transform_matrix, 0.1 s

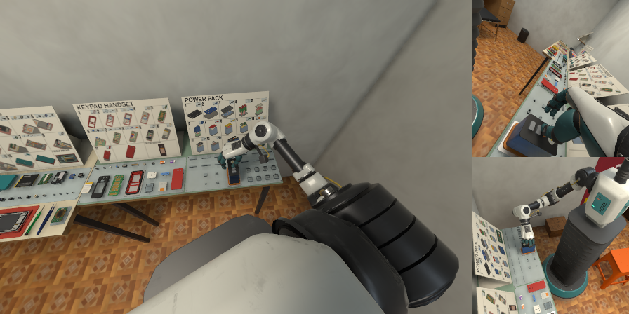R 394 -189 923, 6 16 -98, 37 91 17, 22, tips 15 28 125, 24 65 125, 6 65 126, -10 40 66, -21 39 60. Base. Head -29 54. Camera 59 -39 1506, 50 -28 -82, -48 -88 0
matrix: -0.928 0.367 0.064 0.394 0.373 0.914 0.161 -0.189 0.000 0.173 -0.985 0.923; gripper: 0.022; thumb: 0.015 0.028 0.125; index: 0.024 0.065 0.125; middle: 0.006 0.065 0.126; ring: -0.010 0.040 0.066; little: -0.021 0.039 0.060
base: 0.000 0.000 0.000
head: -0.500 0.950

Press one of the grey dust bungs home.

matrix: -0.928 0.367 0.065 0.394 0.373 0.914 0.160 -0.190 0.000 0.172 -0.985 0.921; index: 0.024 0.065 0.126; middle: 0.006 0.065 0.125
head: -0.498 0.951
